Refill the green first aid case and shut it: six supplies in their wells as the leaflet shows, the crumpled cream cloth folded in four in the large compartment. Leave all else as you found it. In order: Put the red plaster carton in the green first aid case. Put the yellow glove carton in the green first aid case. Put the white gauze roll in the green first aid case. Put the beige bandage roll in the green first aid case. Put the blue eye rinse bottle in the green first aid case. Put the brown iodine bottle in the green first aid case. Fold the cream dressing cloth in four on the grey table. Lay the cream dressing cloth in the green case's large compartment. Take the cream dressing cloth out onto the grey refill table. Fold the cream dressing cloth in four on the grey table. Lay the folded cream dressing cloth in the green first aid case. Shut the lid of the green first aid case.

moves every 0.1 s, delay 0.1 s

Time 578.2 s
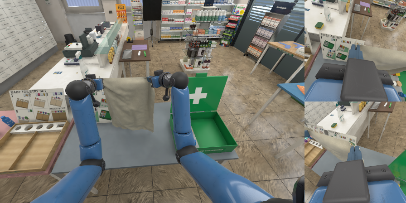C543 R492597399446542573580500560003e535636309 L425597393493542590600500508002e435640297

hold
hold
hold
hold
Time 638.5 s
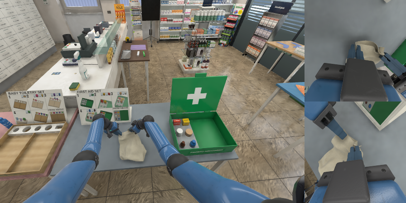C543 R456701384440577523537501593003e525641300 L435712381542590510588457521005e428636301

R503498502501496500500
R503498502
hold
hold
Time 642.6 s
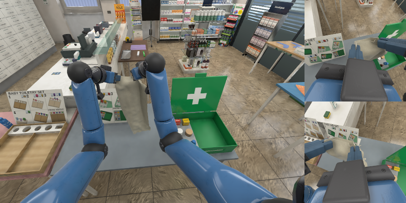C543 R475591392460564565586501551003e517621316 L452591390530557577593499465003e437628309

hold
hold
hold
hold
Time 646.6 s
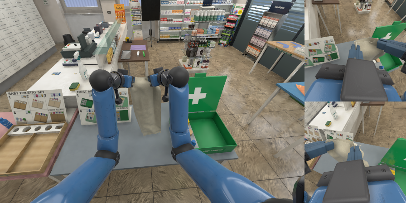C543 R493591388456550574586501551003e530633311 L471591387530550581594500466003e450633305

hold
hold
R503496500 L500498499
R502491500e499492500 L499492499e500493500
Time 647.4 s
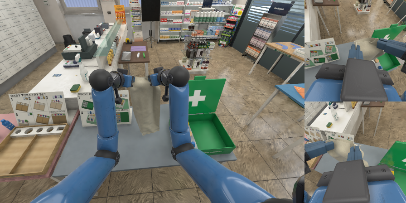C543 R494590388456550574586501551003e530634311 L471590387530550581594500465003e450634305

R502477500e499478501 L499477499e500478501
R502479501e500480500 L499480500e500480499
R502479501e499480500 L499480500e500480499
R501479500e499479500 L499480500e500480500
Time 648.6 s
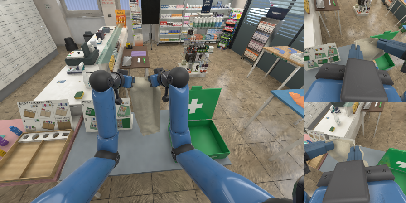C543 R494591389456550574586501551003e530633311 L471591387530550581594500465003e450633304

hold
B500499500
B501494500
B502486500
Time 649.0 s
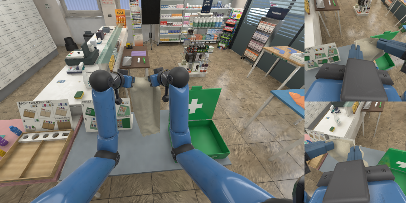C543 R494591389456550574586501551003e530633311 L472591387530550581594500465003e450633304

R504499501500501500500 B503477500
B503469500
B504462500
B506456500
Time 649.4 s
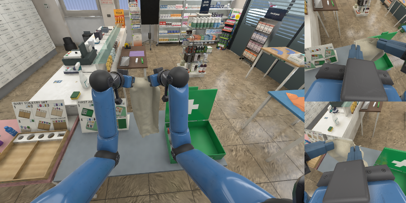C543 R494591389456550575586500550003e529633311 L472591387530550581594499465003e449633304

B507450500
B507444500
B507440500
B507437500
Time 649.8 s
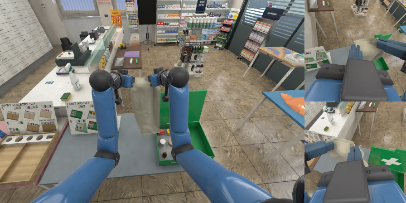C543 R494591389456550575586500551003e528633310 L472591387530550581594500465003e447633304

B507435500
B508434500
B508433500
B508434500
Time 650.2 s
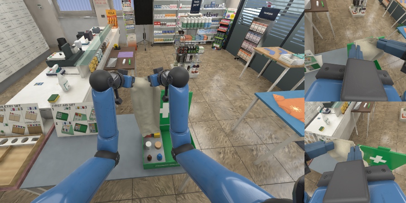C543 R493591389456550575586501551003e526633310 L471591387530550581594500465003e446633304

B508436500
B508439500
B507442500
B506448500
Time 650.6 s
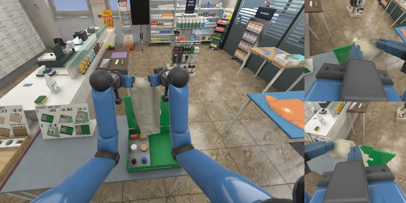C543 R493591389456550574586501551003e526633310 L471591387530550581594500465003e446633303

B506454500
B505460500
B504467500
B503474500
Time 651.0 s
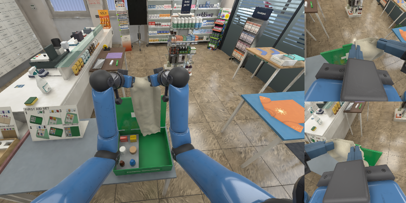C543 R493591389456550574586501551003e527633310 L471591387530550581594500466003e447633304

B502482500
B501491500
hold
hold
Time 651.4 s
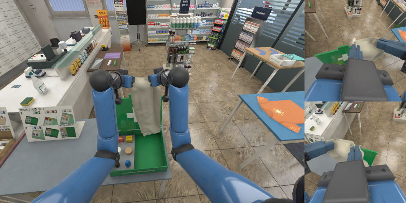C543 R493591389456550574586501551003e529633311 L471591387530550581594500465003e448633304

hold
hold
hold
hold
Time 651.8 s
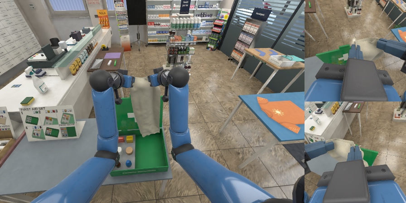C543 R494591389456550575586500551003e531633311 L472591387530550581594500465003e451633304

hold
hold
hold
hold
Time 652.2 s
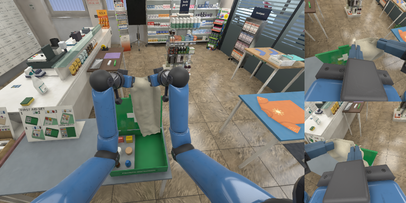C543 R493591389456550575586501551003e530633311 L471591387530550581594500465003e450633304

R499500499500500500500 L499500499500500500500
R501500500 L501500500
hold
hold
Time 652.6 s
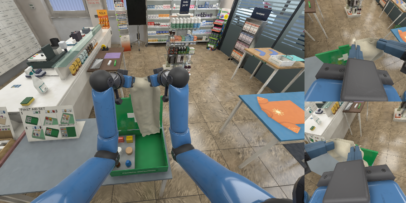C543 R493591389456550574586501551003e530633311 L472591387530550581594499465003e450633304

hold
hold
hold
R500499499 L499499499
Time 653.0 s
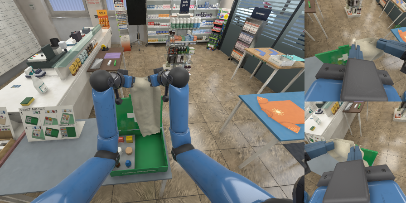C543 R493591389456550574586501551003e530633311 L472591387530550581594499465003e450633304

hold
hold
hold
hold
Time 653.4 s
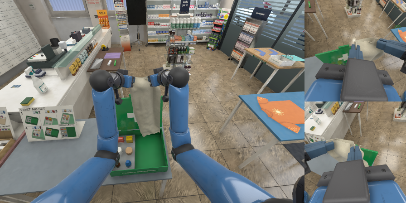C543 R493591389456550574586501551003e530633311 L472591387530550581594499465003e450633304

hold
hold
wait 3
R501501500 L500501500
R500507500e500507500 L500507500e500507500
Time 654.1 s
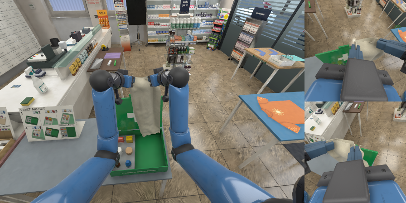C543 R493591389456550574586501551003e530633311 L472591387530550581594499465003e450633304

R500514499e499515501 L499514499e500515500
R500521499e500521500 L499521499e500521500
R501525500e501524498 L499525500e500524497
R501524501e501523498 L500525500e500523497
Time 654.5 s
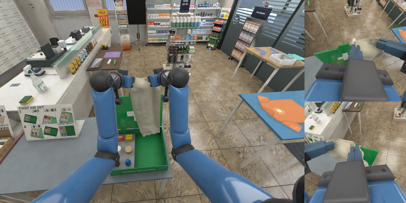C543 R493591388456550574586501551003e530634311 L471591387530550581594499465003e450634304

R501520500e500520500 L500521500e500521499
R501520499e500520500 L500520499e500520500
R500520499e500521499 L500520499e500520500
R500519499e499519500 L499518499e500519501
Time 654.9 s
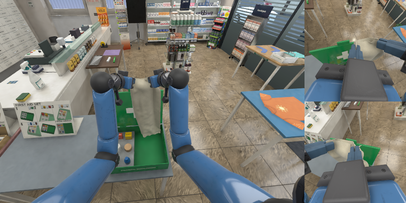C543 R493593389456550574586501551003e530634310 L472593387530550581594499465003e450635303

R500518500e499519501 L499518500e500519501
R501518500e500519501 L500519500e500519501
R501516500e499518502 L500516500e500518502
R501510499e499512504 L500509499e500512504
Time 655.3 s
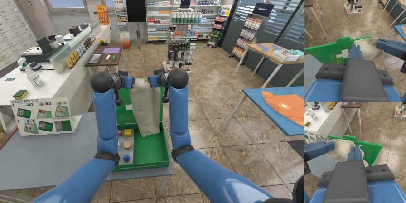C543 R493592389456550574586501551003e530634310 L472593387530550581594499465003e450634303

hold
R500499499
L499500499
hold
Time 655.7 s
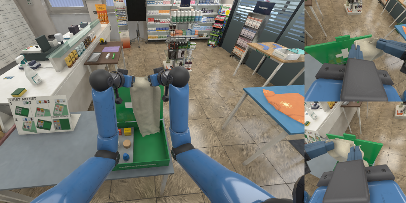C543 R493591388456550574586501551003e530633311 L472591387530550581594499465003e450633304

hold
hold
R500502511 L498502510
R499504521 L497504520
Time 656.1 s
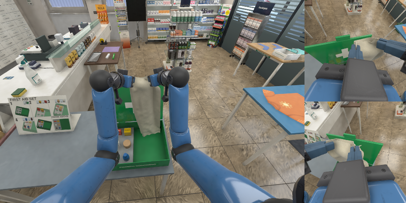C543 R493591389456550574586501551003e530633311 L471591387530550581594499465003e450633304

R498506526 L495505525
R498507527 L495506527
R498506527501501499500 L495507527
R498505526 L495506526501499501500
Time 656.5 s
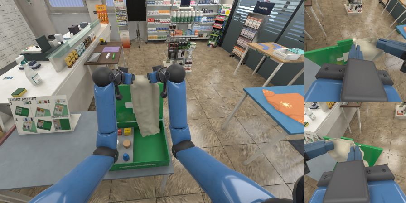C543 R492593399456550574586501551003e531631313 L470593397530550581594499465003e448631306

R499504523 L495504522
R500503519 L495503518
R501502511 L496501511
L498500503
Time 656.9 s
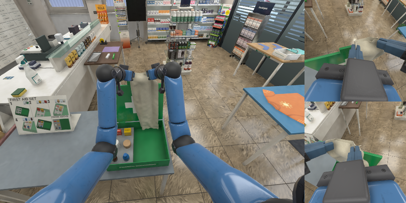C543 R491596409456550575586500551003e531628316 L468596407530550581594500466003e447628309

hold
hold
R502499499
hold
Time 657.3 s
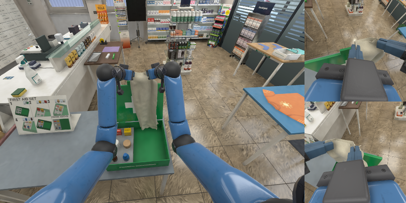C543 R491596410456550575586500551003e531627316 L468596408530550581594500466003e447628309

hold
hold
hold
L498500499
